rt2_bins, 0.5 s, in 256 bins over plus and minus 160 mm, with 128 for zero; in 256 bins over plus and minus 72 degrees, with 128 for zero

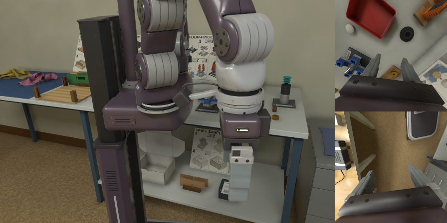R 237 -499 281, 0 0 -100, 0 100 0, 94. L 77 619 148, 1 0 -100, -14 99 -1, 58. Base. Camera 181 -876 557, -13 91 -39, 99 12 -5

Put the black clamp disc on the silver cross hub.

0 128 128 128 128 128 128 0 77 162 92 128 128 146 99 128 128 128
